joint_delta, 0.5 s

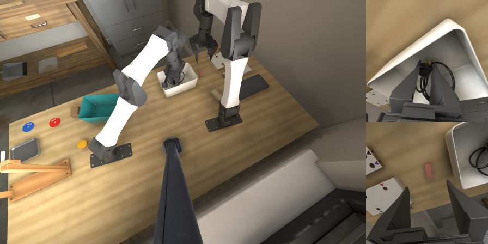R joints 0 27 72 83 90 3, 398 -295 116, -4 0 -100, 4 100 0, 75. L joints 52 68 13 90 85 12, 342 -105 55, 3 -17 -98, 66 74 -11, 25. Camera -107 -17 619, 35 -11 -93, -30 -96 0

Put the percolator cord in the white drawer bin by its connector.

L490441667467447127490
